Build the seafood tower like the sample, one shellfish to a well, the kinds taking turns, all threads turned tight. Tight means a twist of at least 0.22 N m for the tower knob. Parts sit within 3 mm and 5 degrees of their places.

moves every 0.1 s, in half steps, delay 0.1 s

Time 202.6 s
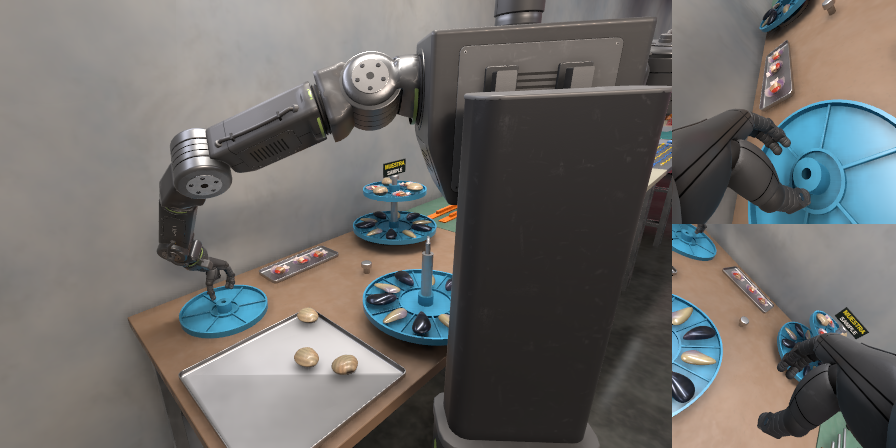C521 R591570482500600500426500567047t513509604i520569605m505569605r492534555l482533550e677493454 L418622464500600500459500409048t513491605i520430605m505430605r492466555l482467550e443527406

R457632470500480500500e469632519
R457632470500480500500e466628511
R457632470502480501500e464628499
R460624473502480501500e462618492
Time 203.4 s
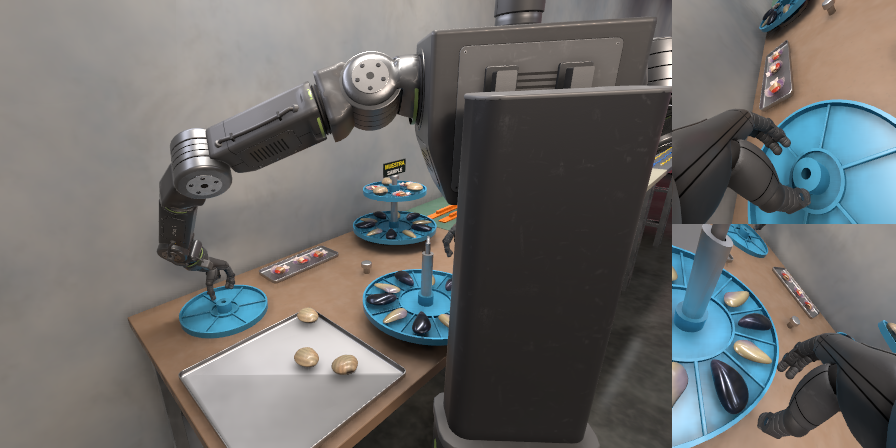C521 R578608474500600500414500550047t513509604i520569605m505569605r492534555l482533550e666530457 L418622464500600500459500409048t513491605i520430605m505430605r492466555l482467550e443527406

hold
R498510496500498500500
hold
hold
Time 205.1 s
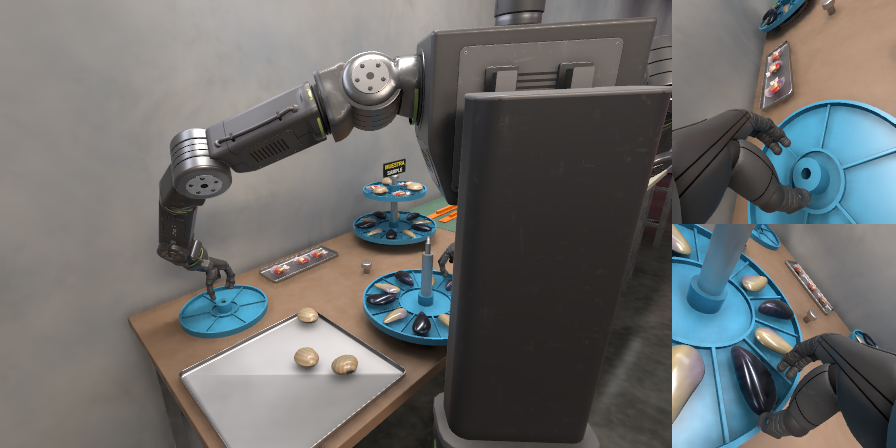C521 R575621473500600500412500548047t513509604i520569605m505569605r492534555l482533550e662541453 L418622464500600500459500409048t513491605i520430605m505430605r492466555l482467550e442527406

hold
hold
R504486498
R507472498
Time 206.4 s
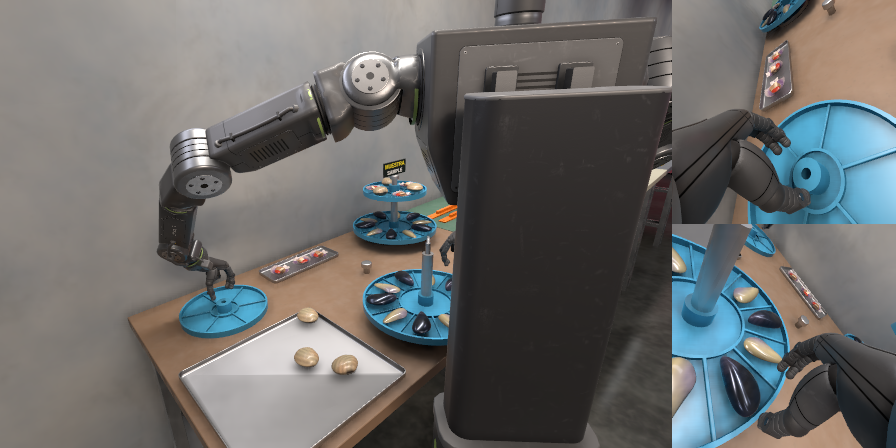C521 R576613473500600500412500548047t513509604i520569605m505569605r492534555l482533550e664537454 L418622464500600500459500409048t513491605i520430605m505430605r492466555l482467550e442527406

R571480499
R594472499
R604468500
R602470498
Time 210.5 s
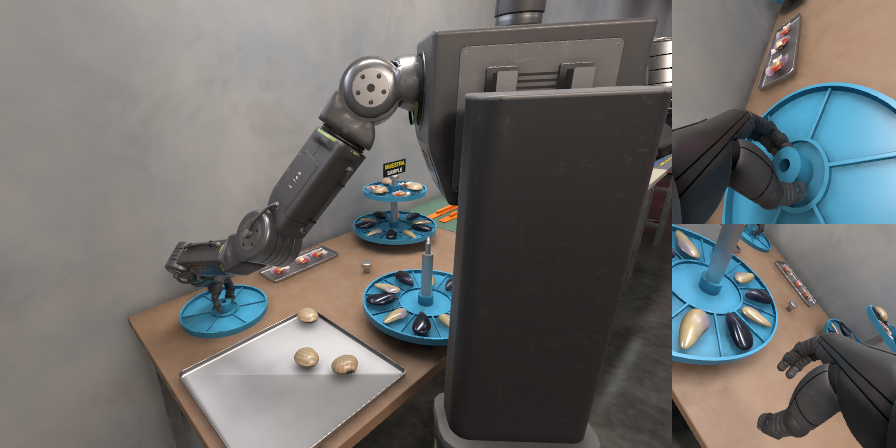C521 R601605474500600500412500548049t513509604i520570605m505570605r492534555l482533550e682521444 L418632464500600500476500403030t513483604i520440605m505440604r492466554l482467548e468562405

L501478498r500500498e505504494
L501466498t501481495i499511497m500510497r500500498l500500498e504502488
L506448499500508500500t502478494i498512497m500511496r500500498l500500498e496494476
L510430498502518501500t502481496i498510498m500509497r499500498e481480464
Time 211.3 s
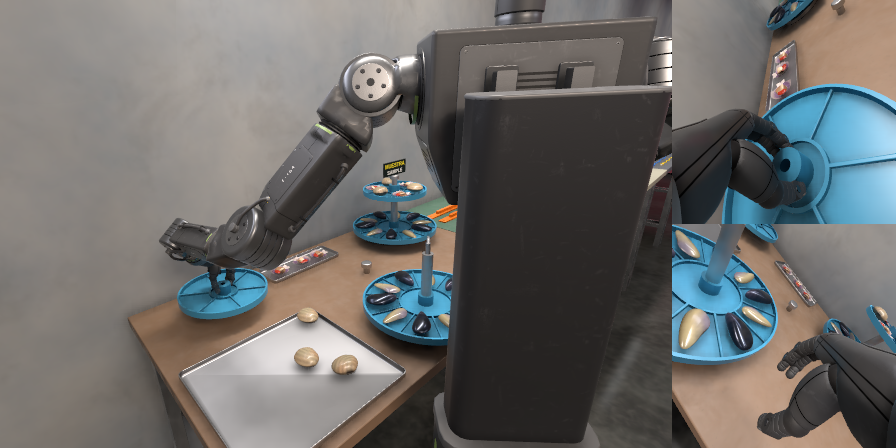C521 R601605474500600500412500548049t513509604i520570605m505570605r492534555l482533550e682521444 L421616465499600501461500408029t512483604i520441605m504441605r492466549l482466544e465558397

L589384511501556498500r500499499e435406447
L608392513500558497500e436400461
L622404515500560497500e442404476
L634416516500560497500e451414494
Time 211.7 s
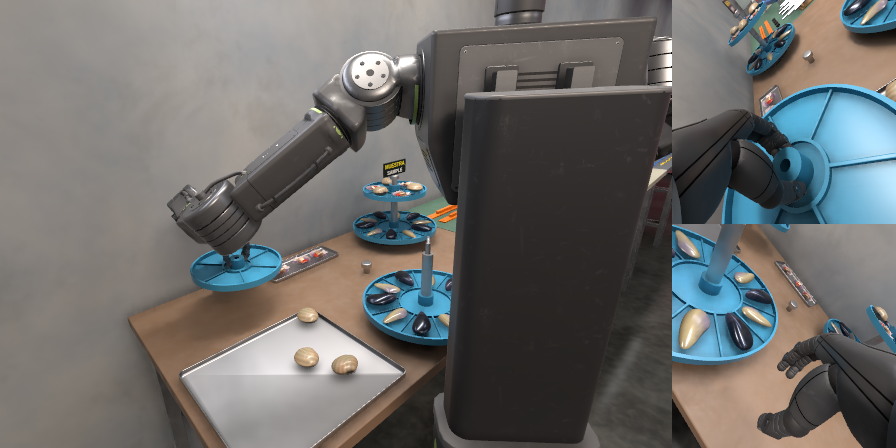C521 R601605474500600500412500548049t513509604i520570605m505570605r492534555l482533550e682521444 L433599467498600501436500423029t512483604i519441605m504441605r492465548l482465543e455545388

L640430519500560497500e462436508
L644440520500560497500r500499499e471456523
L645448518501560498500e475470537
L648454518501560498500e476474548
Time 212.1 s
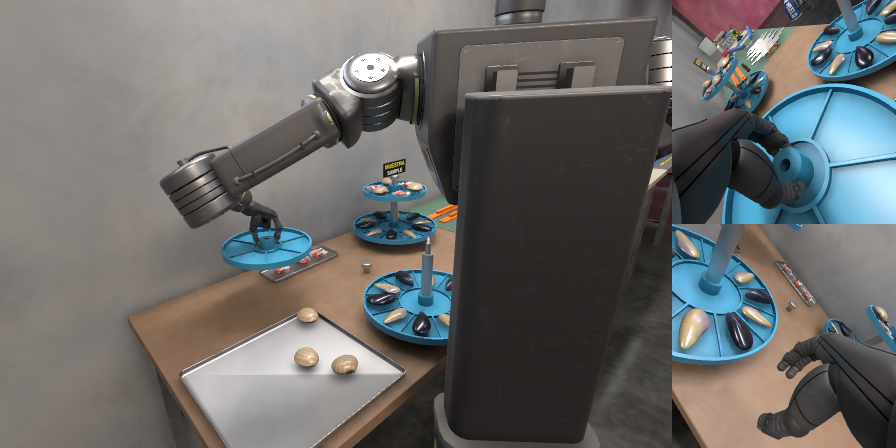C521 R601605474500600500412500548049t513509604i520570605m505570605r492534555l482533550e682521444 L454589470499600501415499447029t513483604i519441605m504441605r492464547l482465543e448533388

L649458516501560498500e475472559
L649460516501560498500e474466577
L650460512501560498500e472456591
L650460509501558498500
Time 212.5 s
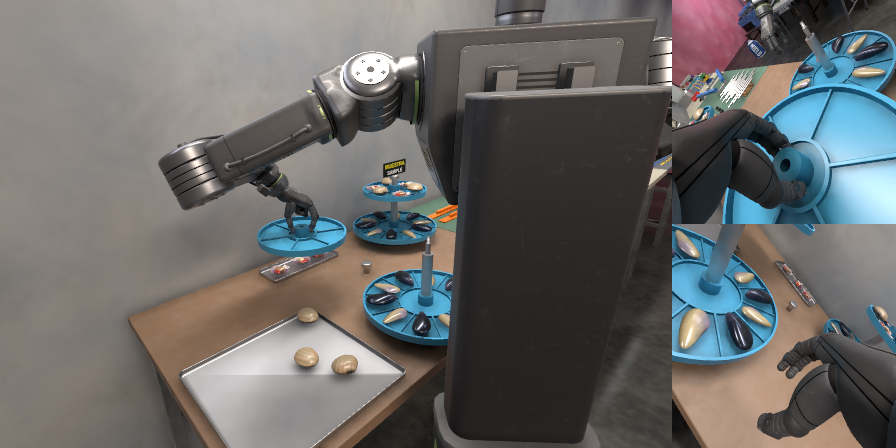C521 R601605474500600500412500548049t513509604i520570605m505570605r492534555l482533550e682521444 L477583473499600502403500476029t512483604i519441605m504441605r492464547l482465543e444529396

L649460501501558498500e483454610
L643462493501556498500e499486605
L641460486501556498500e518528598
L640460480501556498500t502475492e534556597
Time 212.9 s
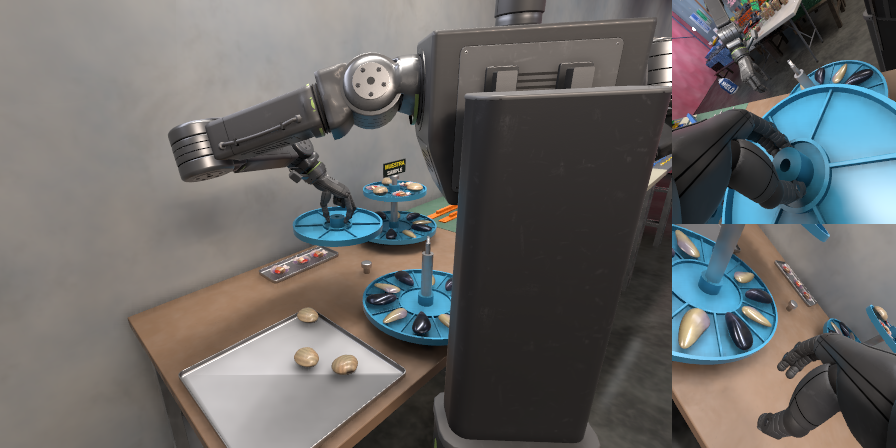C521 R601605474500600500412500548049t513509604i520570605m505570605r492534555l482533550e682521444 L500578474500600502400500507029t512483604i519441605m504441605r492464547l482465543e441522412

L643460470501558498500e543562602
L642460459501560498500e551556609
L638462445501560498500e554542608
L631464429501560498500e556528608
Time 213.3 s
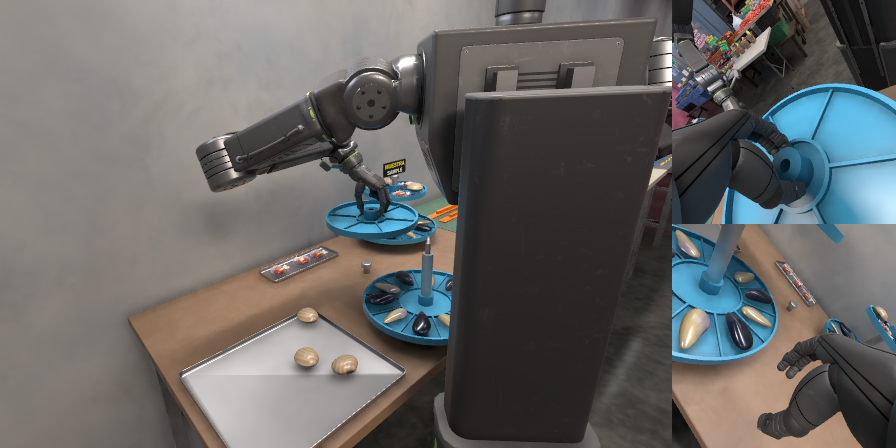C521 R601605474500600500412500548049t513509604i520570605m505570605r492534555l482533550e682521444 L522572469501600502407500537029t512483604i519441605m504441605r492464547l482465543e447531427

L623472419501558498500e560518606
L615482413501556498500e566512606
L599498420501552498500e568508597
L581516432501544498500e564504583
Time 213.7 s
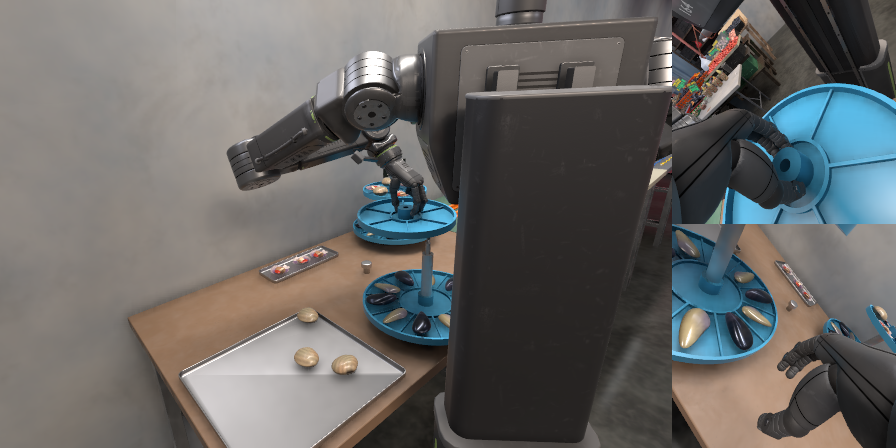C521 R602605474500600500412500548049t513509604i520570605m505570605r492534555l482533550e682521444 L541569458502600502423500563029t512482604i519441605m504441605r492464547l482465543e455535443

L558530452501534498500e549498563
L535536469498524499500e531494544
L517528485e517490527
L506516492500508500500
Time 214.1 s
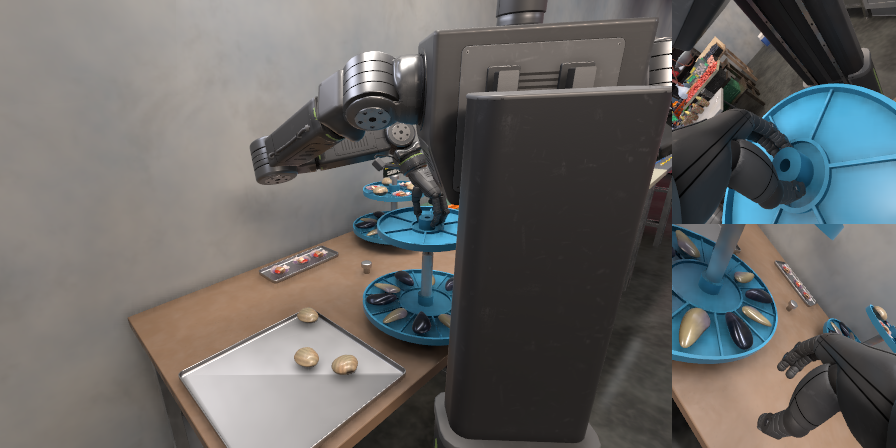C521 R602605474500600500412500548049t513509604i520570605m505570605r492534555l482533550e682521444 L550573451502600501435500576029t512482604i519441605m504441605r492464547l482465543e464535454

hold
hold
hold
hold
hold
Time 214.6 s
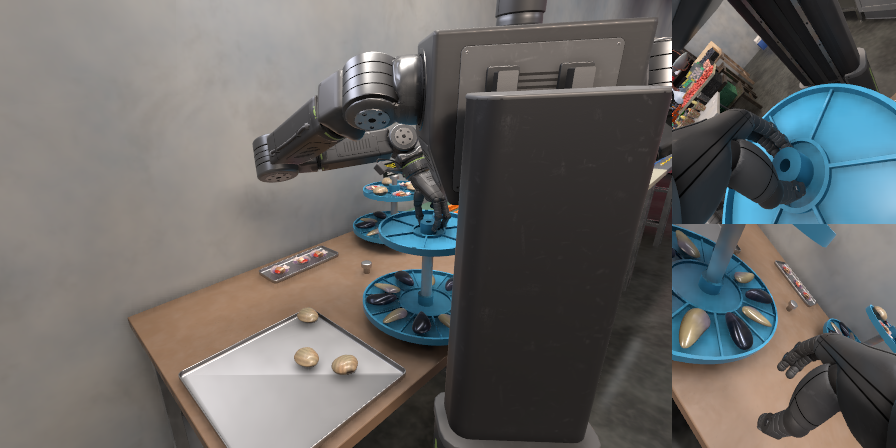C521 R602605474500600500412500548049t513509604i520570605m505570605r492534555l482533550e682521444 L550575450502600501437500578029t512482604i519441605m504441605r492464547l482465543e465535456

L500502497496498502500
L500506497495496503500e502494507
L500512497
L501512498e501490508
L501512498t501475492m501512495e501492506
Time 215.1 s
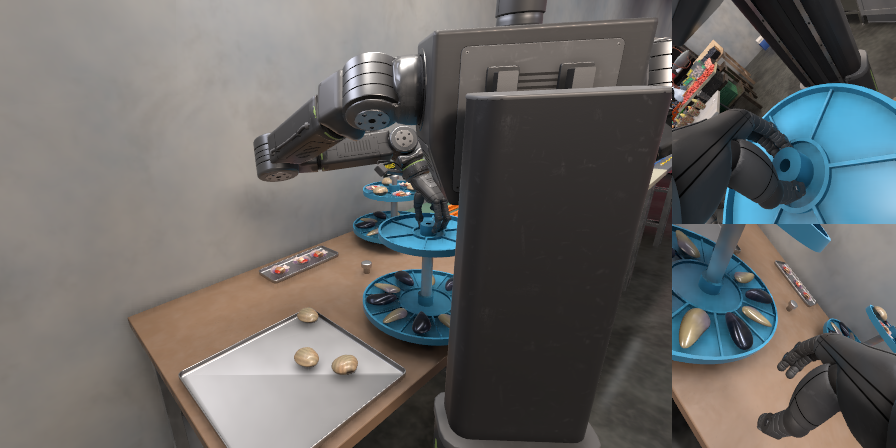C521 R602605474500600500412500548049t513509604i520570605m505570605r492534555l482533550e682521444 L550576450501600499436501577029t512482604i519441605m504441605r492464547l482465543e465534456

L500512497e501492506
L500514497e500494503
L498512499e500494503
Le500496503
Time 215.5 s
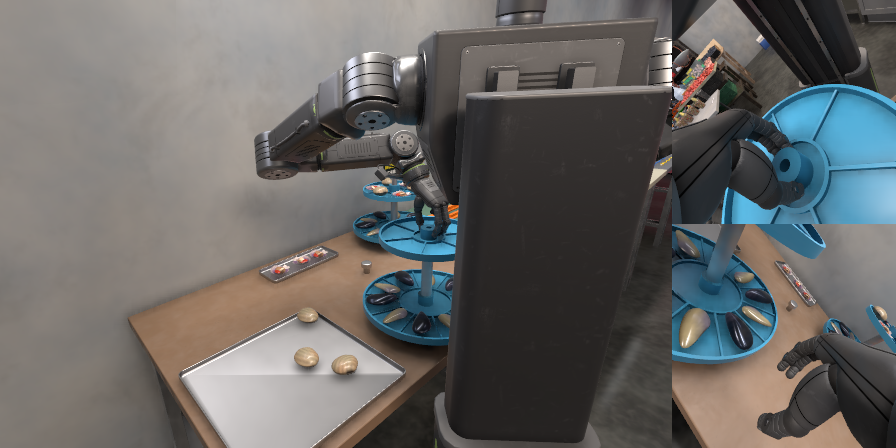C521 R602605474500600500412500548049t513509604i520570605m505570605r492534555l482533550e682521444 L550579450501600499436501577029t510482604i520441605m506441605r492464547l482465543e465533457

L500502497
Lt504475493m499513495
hold
hold
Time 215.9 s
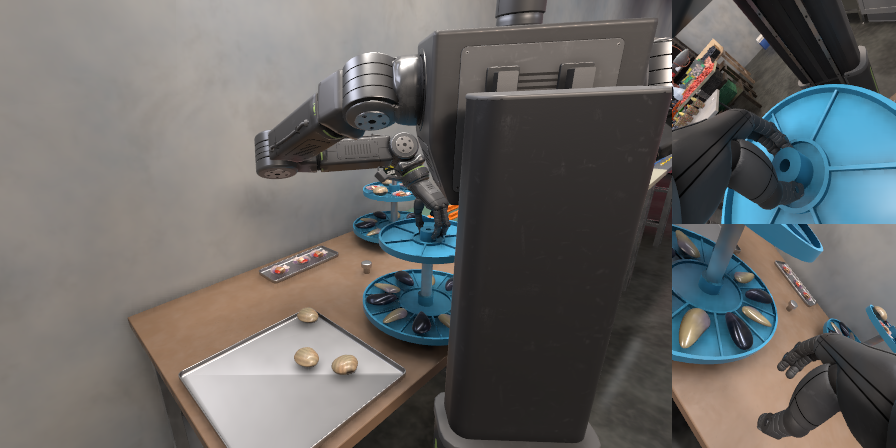C521 R602605474500600500412500548049t513509604i520570605m505570605r492534555l482533550e682521444 L550580450501600499436501577029t511482604i520441605m505441605r492464547l482465543e465533457

L500500497t504474492i499512497m500511496
L500506497
L500516497
L500528497
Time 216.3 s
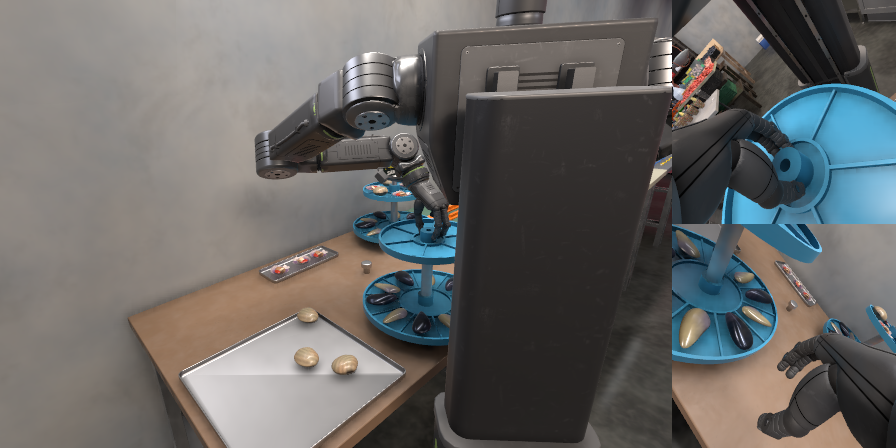C521 R602605474500600500412500548049t513509604i520570605m505570605r492534555l482533550e682521443 L550580450501600499436501577029t511482604i520441605m505441605r492464547l482465543e465533457

L498534499
L498534499
L498526499
L500516497
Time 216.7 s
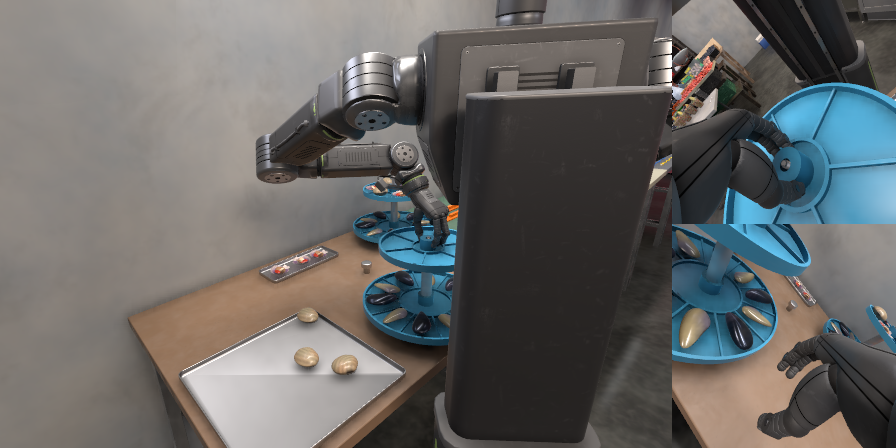C521 R602605474500600500412500548049t513509604i520570605m505570605r492534555l482533550e682521443 L550585450501600499436501577029t512482604i521441605m505441605r492464547l482465543e465535456

L500510497t502484496i499508498m500507498
L500504497t500497500i500501500m500501500
Lt500501500i500499500m500499500
Lt500501500i500498500m500499500
Lt500501500i500498500m500498500
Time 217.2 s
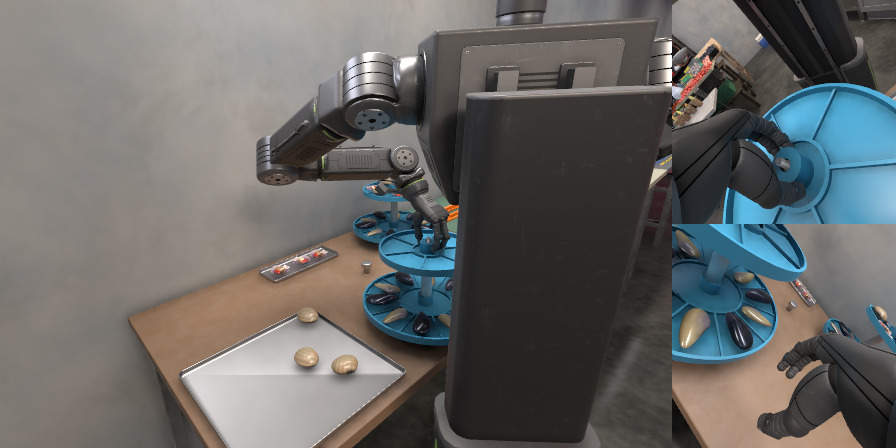C521 R602605474500600500412500548049t513509604i520570605m505570605r492534555l482533550e682521444 L550587450501600499436501577032t512484605i521440606m505439605r492464547l482465543e466536456

L498498499t500502500i500497500m500497500
Lt500507500i500493500m500492500r500501502l500500501
Lt501506500i499494500r500501503l500501503
Lt501504500m500496500r500503504l501502503
Lt501501500r500501505l500501504
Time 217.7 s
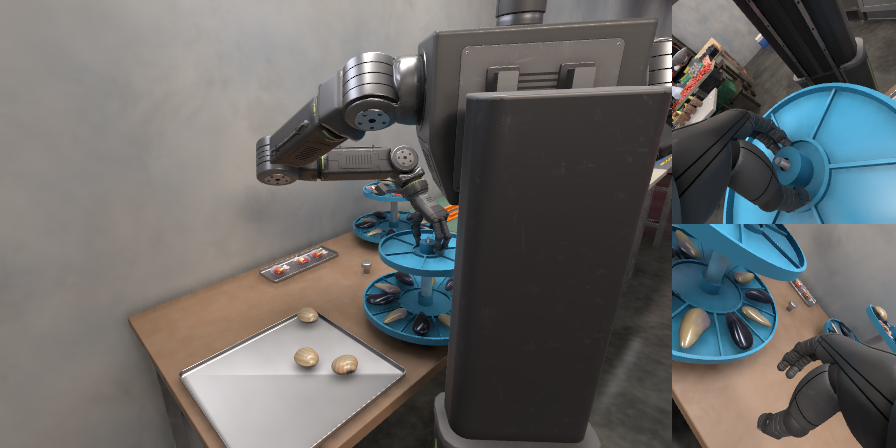C521 R602605474500600500412500548049t513509604i520570605m505570605r492534555l482533550e682521444 L550587450501600499436501577045t512490605i520433606m505432605r492465549l482466545e466536456

L500498497t500499500
L500494497t500499500l500500503
L500492497r500500502
hold
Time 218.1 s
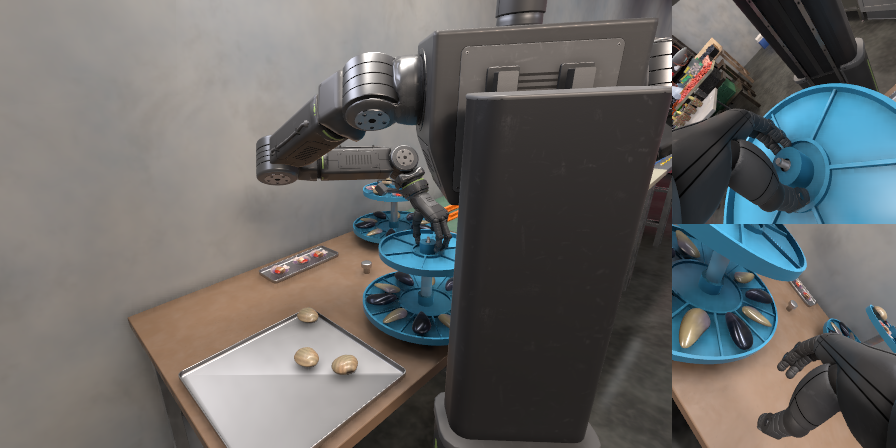C521 R602605474500600500412500548049t513509604i520570605m505570605r492534555l482533550e682521444 L550587450501600499436501577045t512490605i520432606m505432605r492466553l482467549e465536456

Lr500500502l500500501
hold
hold
L500476500
L496454505e496468515
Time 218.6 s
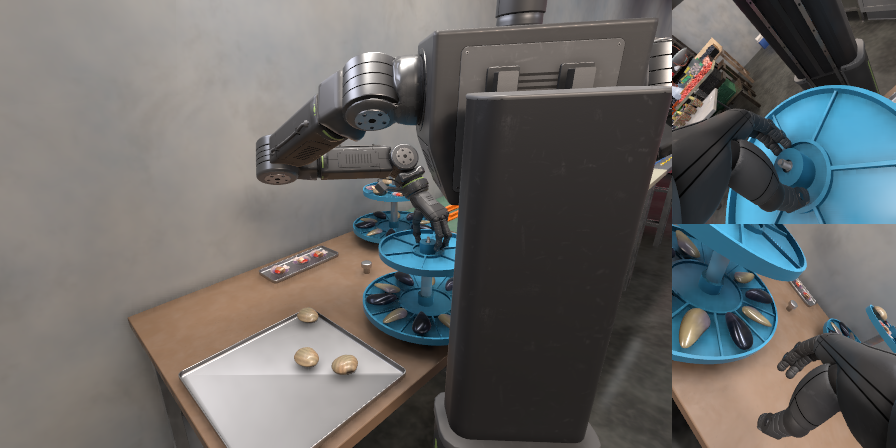C521 R602605474500600500412500548049t513509604i520570605m505570605r492534555l482533550e682521444 L550586450501600499436501577045t512490605i520432606m505432605r492466556l482467550e465536456

L490424518500496500500e486444520
L481412533500490500500t500501500i500499500m500499500e477434515
L466424560500484500500
L454448584500480500500i500499500e468446492
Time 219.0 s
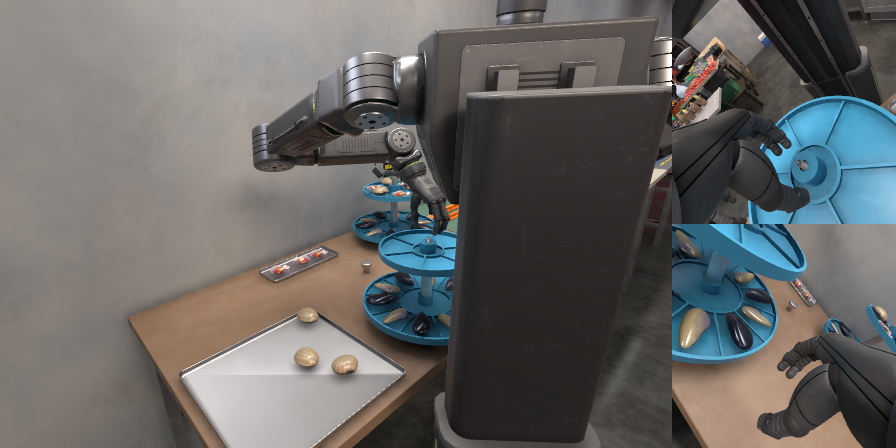C521 R602605474500600500412500548049t513509604i520570605m505570605r492534555l482533550e682521444 L549575453501600499434501575046t512490605i520432606m505431605r492466556l482467550e464529458

L442486605499478502500e469454487
L437518619500476500500e477470487
L433548623502474501500e488488490
L434566622502474501500
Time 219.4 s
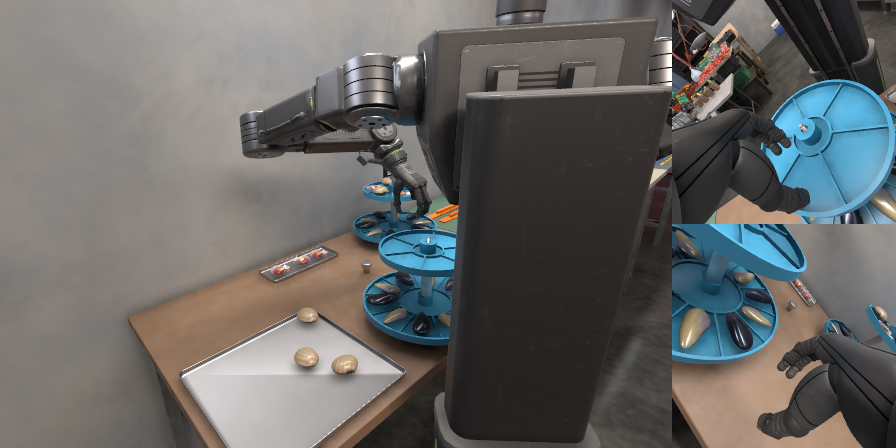C521 R602605474500600500412500548049t513509604i520570605m505570605r492534555l482533550e682521444 L540573469501600499426502567047t512490605i520431606m505431605r492466556l482467550e459522457

L434578619502474501500
L436586616502474501500
L437592611502474501500
L441598607503474503500
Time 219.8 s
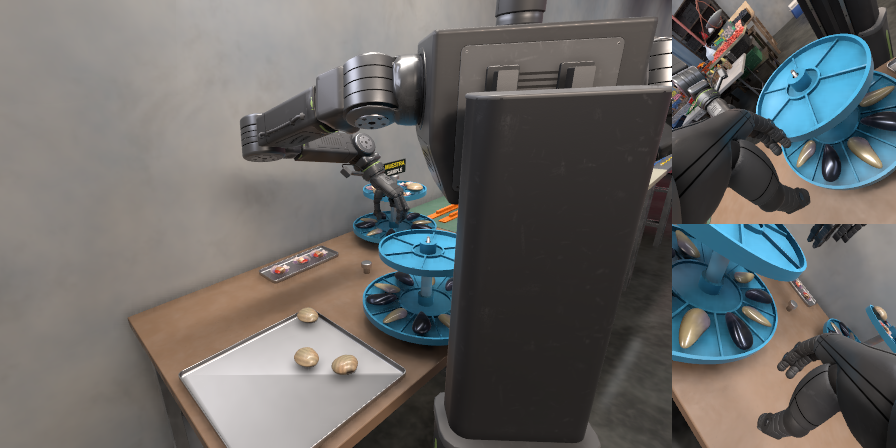C521 R602605474500600500412500548049t513509604i520570605m505570605r492534555l482533550e682521443 L530585488501600499417502556047t512490605i520431606m505431605r492466556l482467550e459523456

L443606601503474503500
L448612595503474503500
L454618581503474503500e558550527
L462618565503476503500e562552525
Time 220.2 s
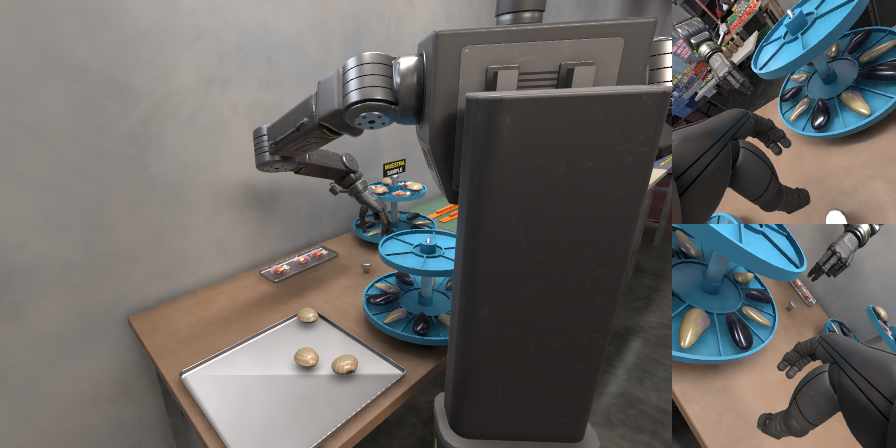C521 R601605474500600500412500548049t513509604i520570605m505570605r492534555l482533550e682521443 L522601505501600499410501543047t512490605i520431606m505431605r492466556l482467550e465530459

L475606544503480503500e559548520
L485588524503486503500e551542513
L494560511
L497534500502496501500
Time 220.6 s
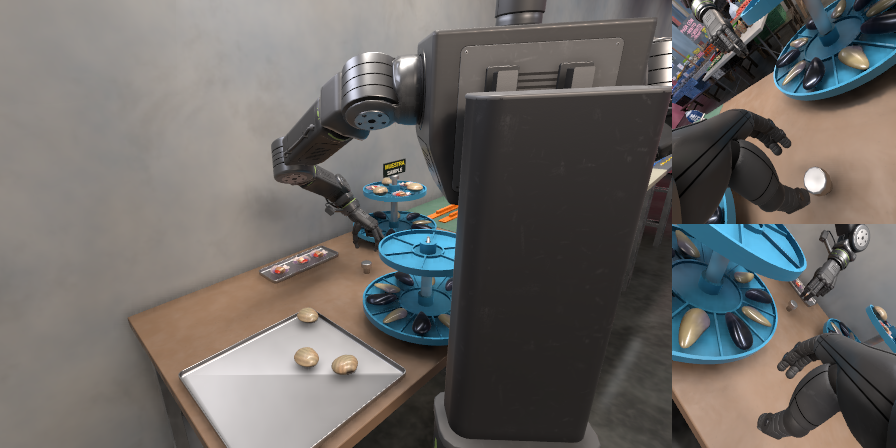C521 R602605474500600500412500548049t513509604i520570605m505570605r492534555l482533550e682521443 L517617512500600499406501534047t512490605i520431606m505431605r492466556l482467550e473537462

hold
hold
hold
hold
L503514497
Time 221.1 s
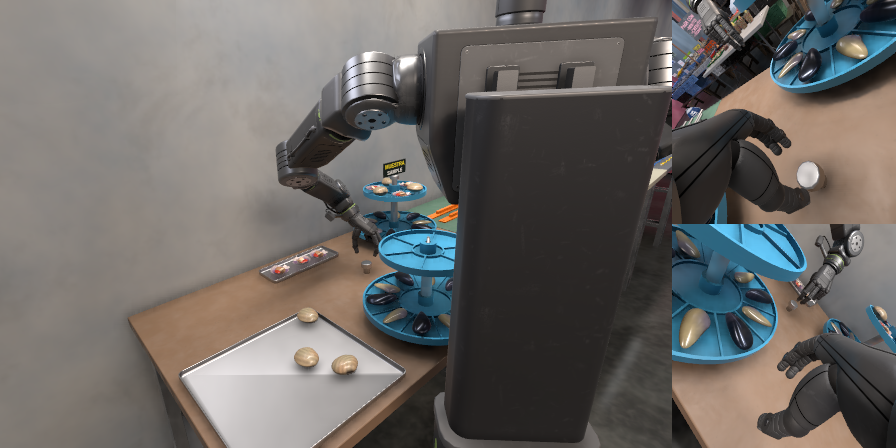C521 R602605474500600500412500548049t513509604i520570605m505570605r492534555l482533550e682521443 L517620512500600500406500533047t512490605i520431606m505431605r492466556l482467550e476539462

L504530498
L504544498
L504546498
L503540497
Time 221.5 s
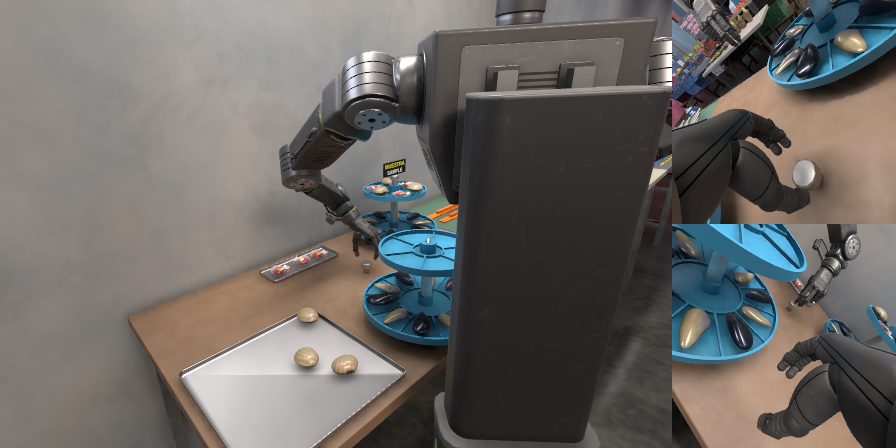C521 R602605474500600500412500548049t513509604i520570605m505570605r492534555l482533550e682521443 L517623512500600500406500533047t512490605i520431606m505431605r492466556l482467550e478541463

L501532496t500497500i500503500m500503500
L500520497t500495500i500505500m500505500
hold
L500506497t500495500i500505500m500505500
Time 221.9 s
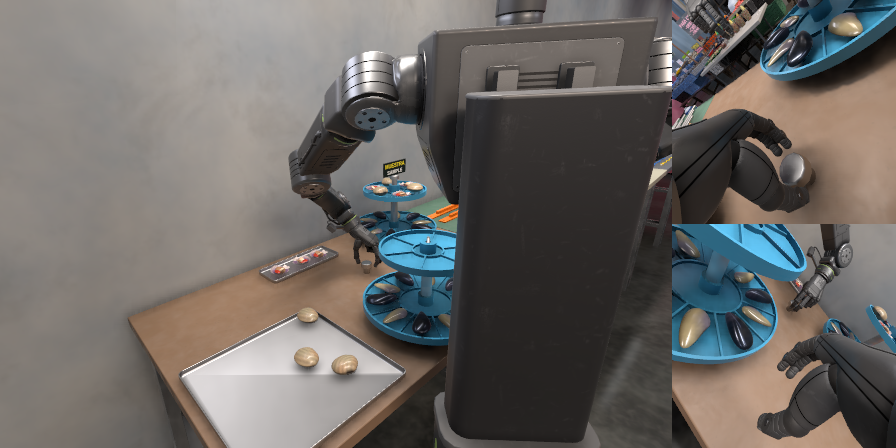C521 R602605474500600500412500548049t513509604i520570605m505570605r492534555l482533550e682521443 L518629512500600500406500533042t512488605i520434606m505433605r492466556l482467550e483544463

Lt500496500i500506500m500505500
L501502498t500496500i500506500m500505500
L501502498t500499500i500506500m500505500
L501500498t500501500i500506500m500505500
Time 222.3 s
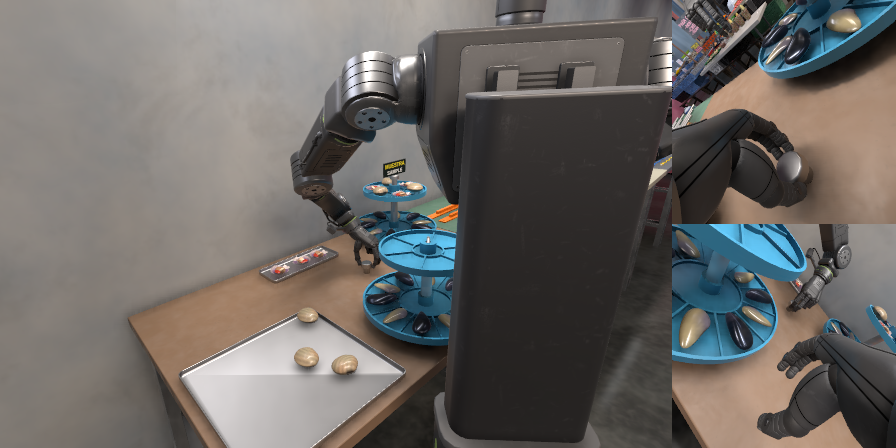C521 R602605474500600500412500548049t513509604i520570605m505570605r492534555l482533550e682521443 L518630512500600500406500533032t512484605i520440606m505439605r492466556l482467550e484545463

L500498497i500501500m500505500
Lm500505500
Lm500505500
L500496497t501490499i499506499m500503499r500500499
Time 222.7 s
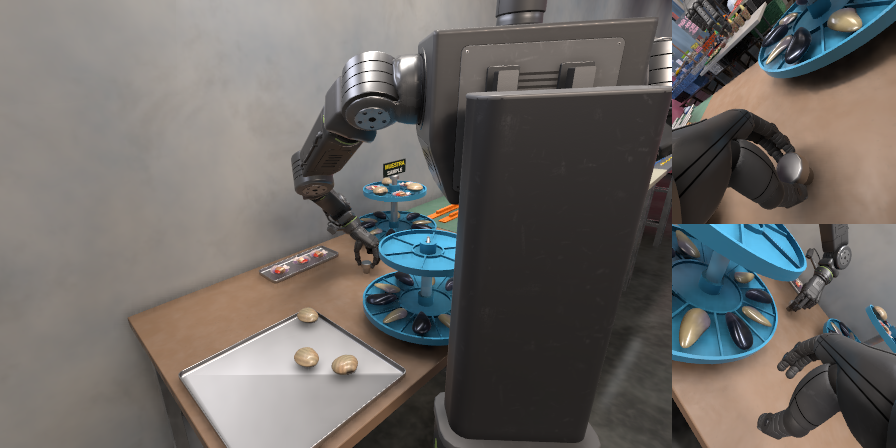C521 R602605474500600500412500548049t513509604i520570605m505570605r492534555l482533550e682521443 L518630513500600500406500533030t512486605i520443606m505444606r492466556l482467550e484545463

L500488497t501483497i499510498m500505497r500500497l501500498
L500474497t501478495i499511497m500507496
L501458496t501483496i499509497m500507497
L502436494501502498500t501485496m500506497r500500498l501500498
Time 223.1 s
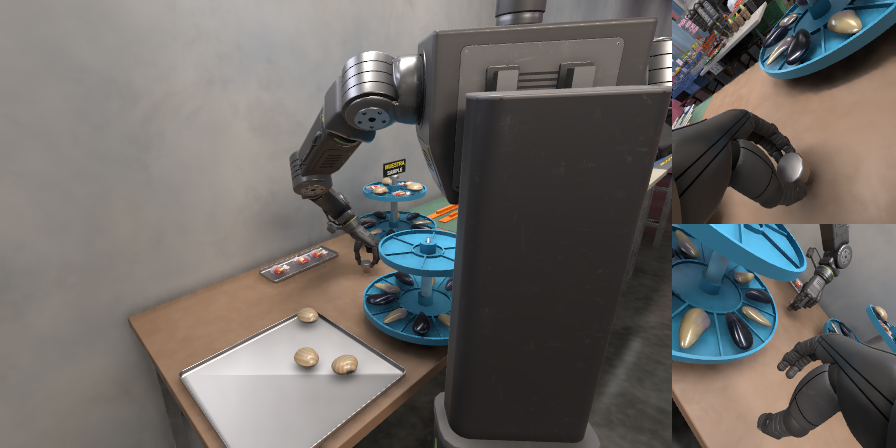C521 R602605474500600500412500548049t513509604i520570605m505570605r492534555l482533550e682521443 L518629512500600500406500533026t512484605i520444606m505445605r492466553l482467548e483544463

L504412488501504498500r500500498e443454494
L509390479500508500500t502482496m500507497r500500498l500500498e432440491
L515374466500510500500t502480495i498510497m500508497r500500498l500500498e428434487
L522368451500510500500t502478495i498511497m500509497r500500498e430434481
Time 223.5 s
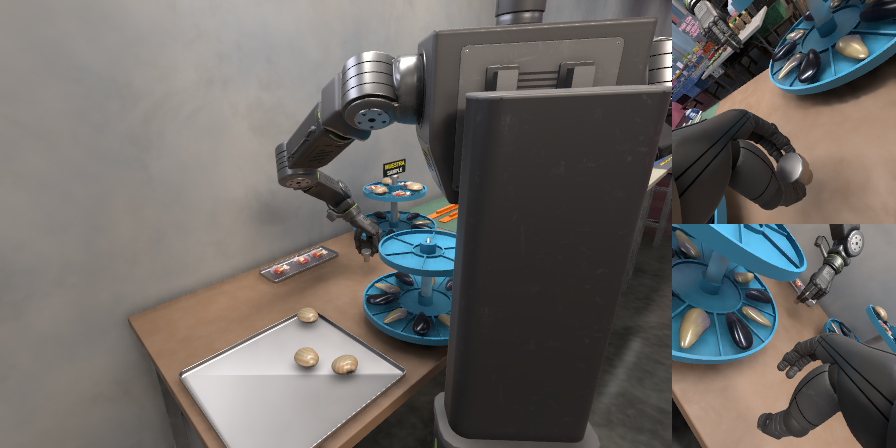C521 R602605474500600500412500548049t513509604i520570605m505570605r492534555l482533550e682521443 L518617511500600501406500534026t512484604i520445605m505445605r492466551l483467546e474538462

L531368437498510499500r500500498l500500498
L538374422498512499500r499500498
L544384412498512499500r499499498l500499499
L551396400498512499500
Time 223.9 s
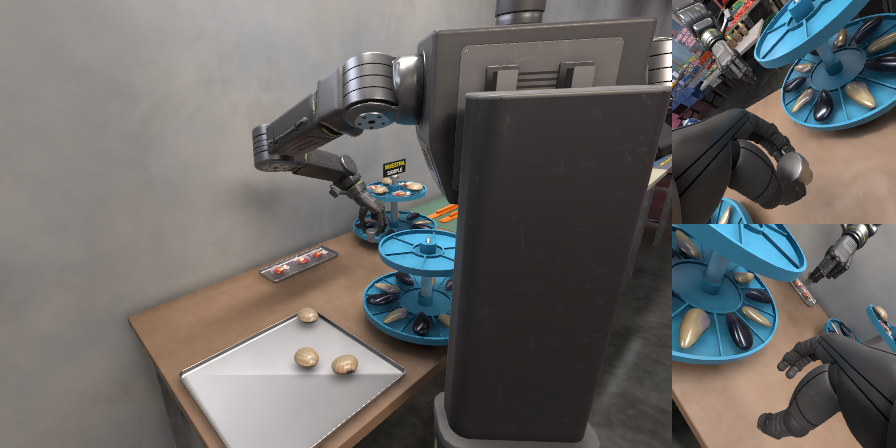C521 R601605474500600500412500548049t513509604i520570605m505570605r492534555l482533550e682521443 L522598503500600501408499540026t512483604i520444606m505445605r492466549l482467544e463528458

L555406392498512499500
L558416385498512499500
L562424380498512499500t503479494m499510496r500499499l500499499e482476488
L563432376497512500500e488480496
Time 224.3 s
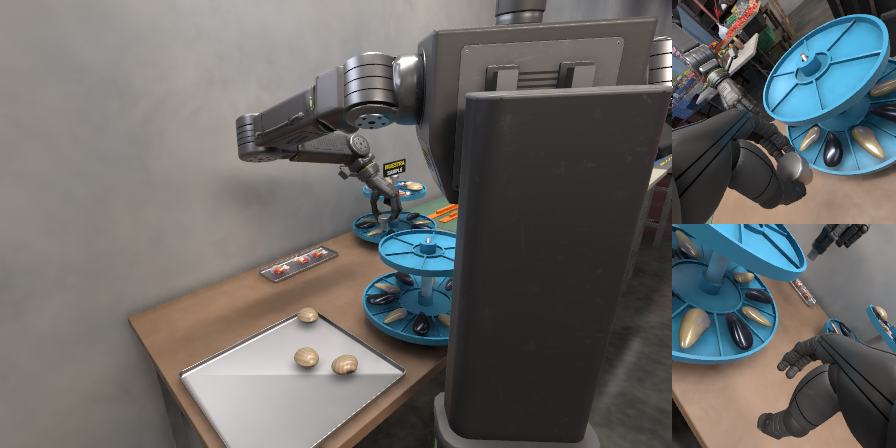C521 R601605474500600500412500548049t513509604i520570605m505570605r492534555l482533550e682521443 L530583488500600501411499545026t512483604i520444606m505445605r491465548l482466544e457523453

L564440374497512500500e499486504
L565448373497512500500e504492511
L564456374498510499500
L559470383498510499500
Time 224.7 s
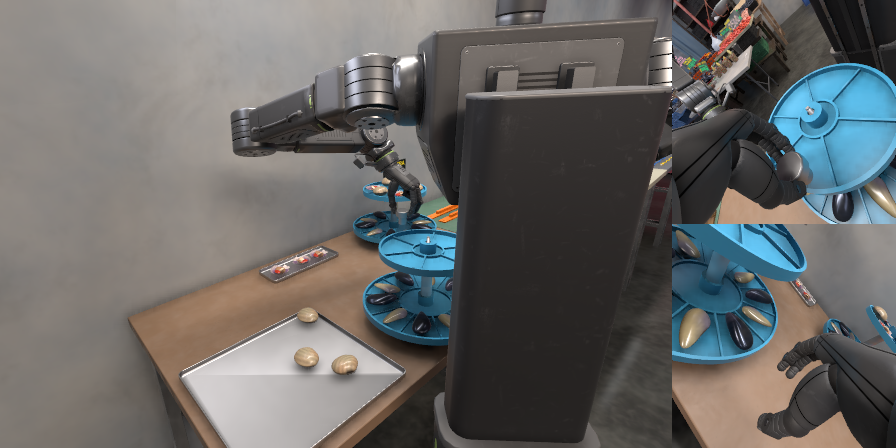C521 R602605474500600500412500548049t513509604i520570605m505570605r492534555l482533550e682521444 L540573469499600501414499551026t513483604i520444606m504445605r491465547l482465543e455520453

L551488397498508499500
L539508424498506499500
L525520451498504499500
L513520472
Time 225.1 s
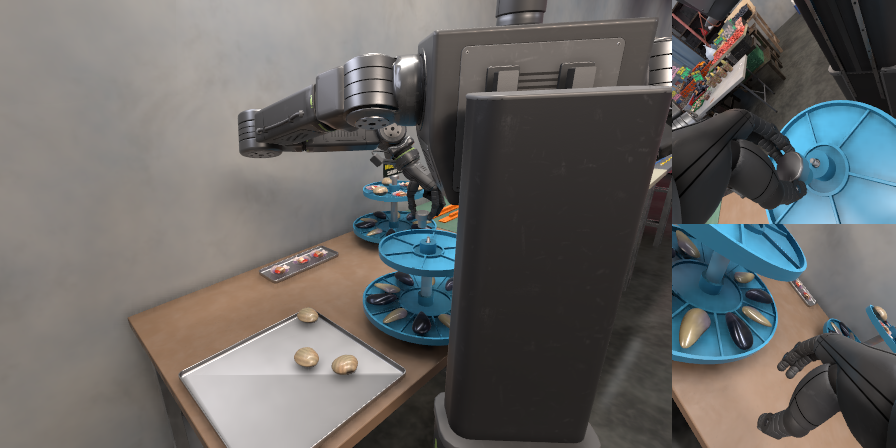C521 R602605474500600500412500548049t513509604i520570605m505570605r492534555l482533550e682521444 L549570453500600501416499555026t513483604i520444606m504445605r491465547l482465543e458522456

Lt501479495i499513496r500499500
hold
hold
hold
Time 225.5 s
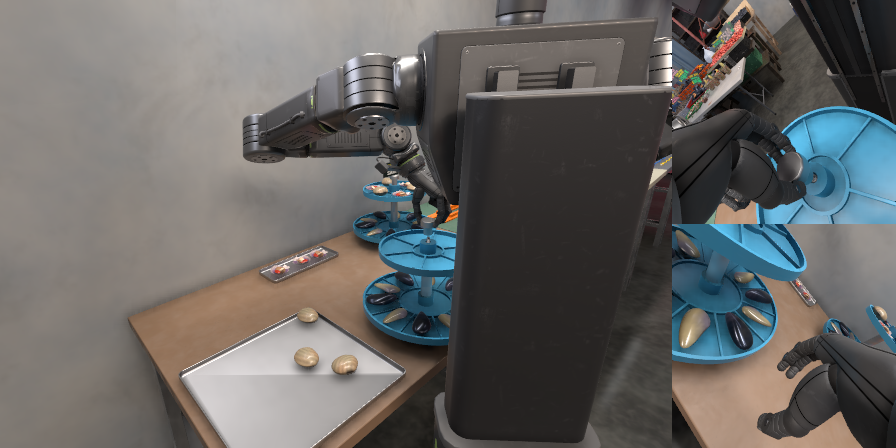C521 R602605474500600500412500548049t513509604i520570605m505570605r492534555l482533550e682521444 L550573450500600500417500555026t512483604i521444606m504445605r492464547l482465543e459524456

hold
L503500500500500497500
L503502500
L503506500
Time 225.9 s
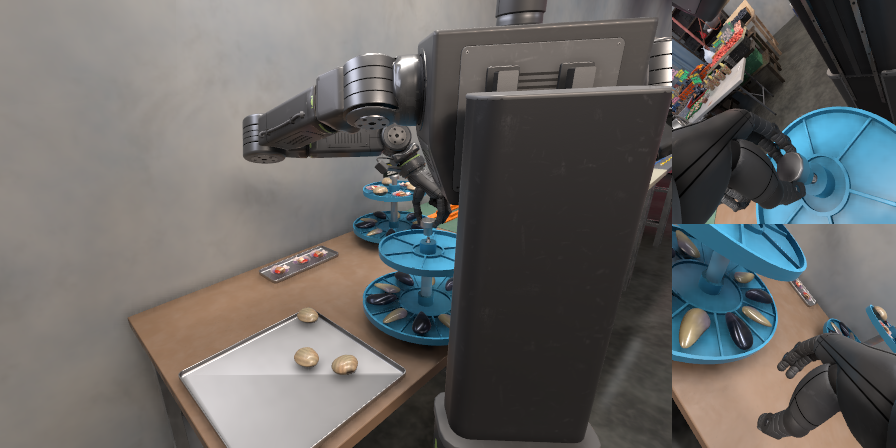C521 R602605474500600500412500548049t513509604i520570605m505570605r492534555l482533550e682521444 L550573450500600500417500555025t512483605i521445606m504446605r492464547l482465543e459524456

L501510498
L500512497
L500514497
L500514497
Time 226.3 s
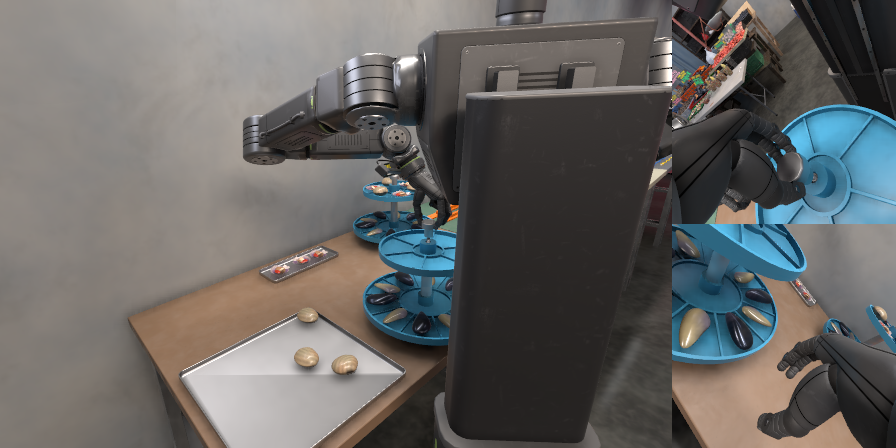C521 R602605474500600500412500548049t513509604i520570605m505570605r492534555l482533550e682521444 L551574450501600500417501555025t512483605i521445606m504446605r492464547l482465543e460525456

L500498497
Lt504479494i497512496
hold
hold
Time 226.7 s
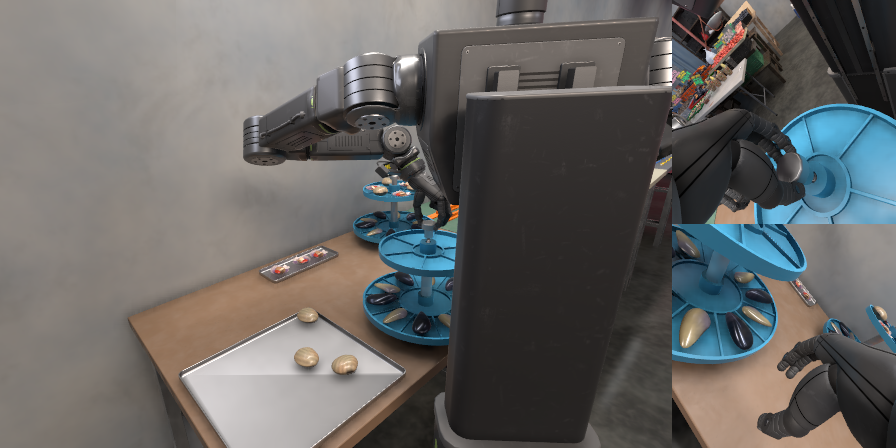C521 R602605474500600500412500548049t513509604i520570605m505570605r492534555l482533550e682521444 L551575450501600500417501555025t511483605i521445605m504446605r492464547l482465543e460525456

hold
Lm501508497
hold
L498494499
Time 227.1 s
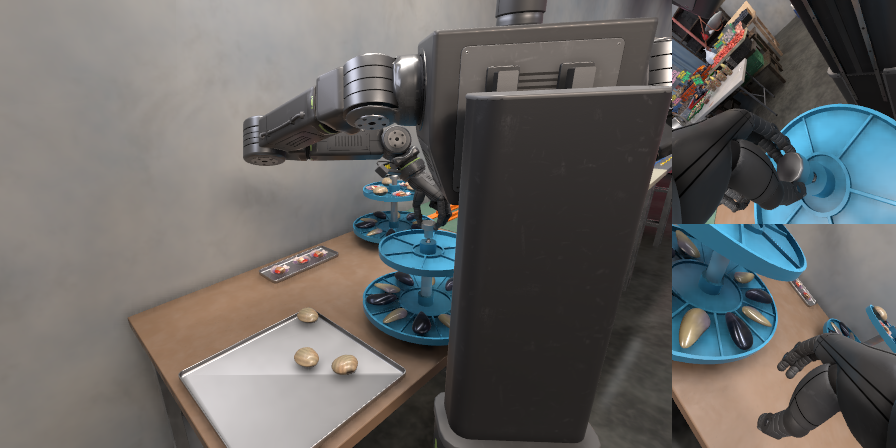C521 R602605474500600500412500548049t513509604i520570605m505570605r492534555l482533550e682521444 L551575450501600500417501555026t512483604i520445605m505446605r492464547l482465543e460525456

L498490499
L498488499
L500490497
hold
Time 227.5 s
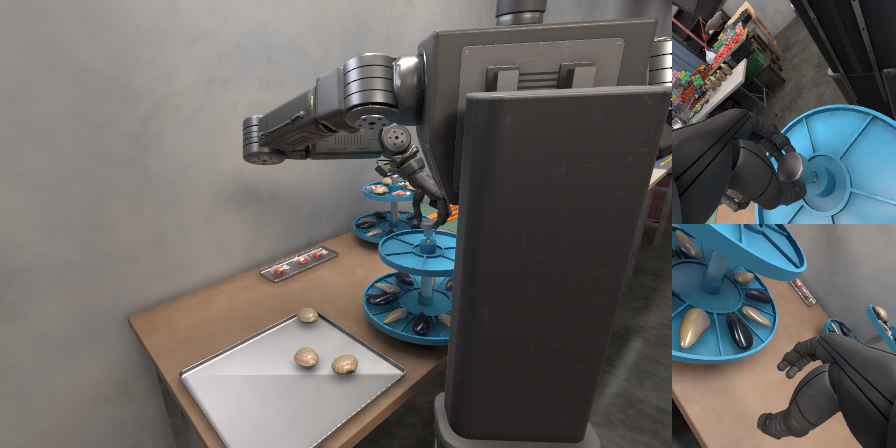C521 R602605474500600500412500548049t513509604i520570605m505570605r492534555l482533550e682521444 L551574450501600500417501555026t513484604i520445605m506446605r492464547l482465543e459525456

hold
hold
hold
L500500497498500499500
L500502497497500497500
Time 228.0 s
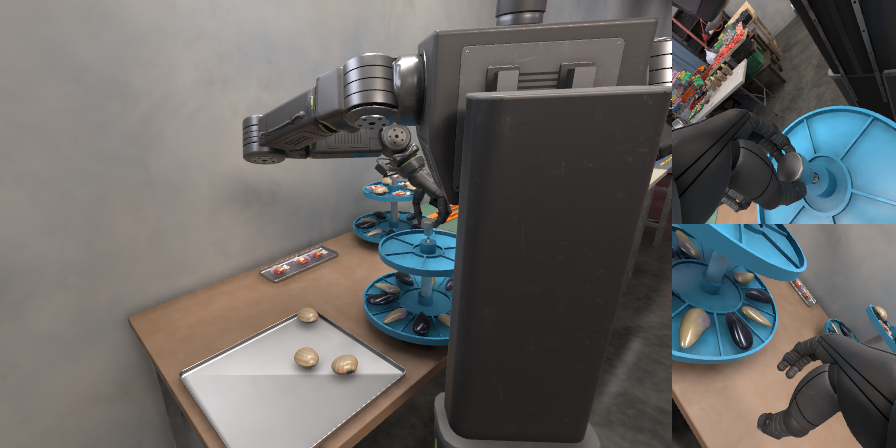C521 R602605474500600500412500548049t513509604i520570605m505570605r492534555l482533550e682521444 L551573450501600500417501555026t513484604i520445605m506446605r492464547l482465543e459524456

L500506497496500499500
L500510497
L500512497
L498514499
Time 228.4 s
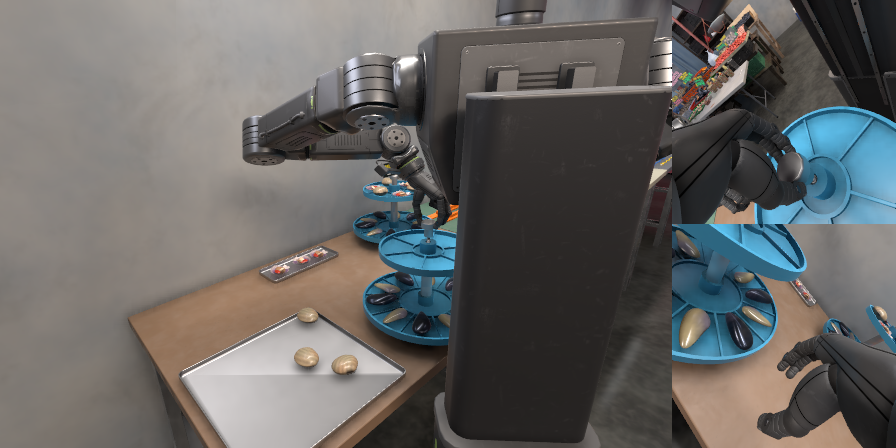C521 R602605474500600500412500548049t513509604i520570605m505570605r492534555l482533550e682521444 L551574450502600498417503555026t513484604i520445605m506446605r492464547l482465543e459525456

L498514499
L500514497
L500512497
hold
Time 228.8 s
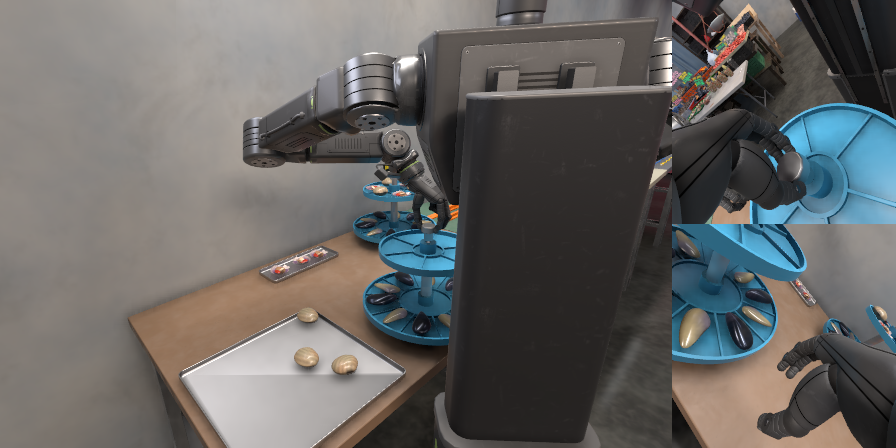C521 R602605474500600500412500548049t513509604i520570605m505570605r492534555l482533550e682521444 L551576450502600498417503555026t513483604i521444605m506445605r492464547l482465543e460526455

L498496499
hold
hold
hold
hold
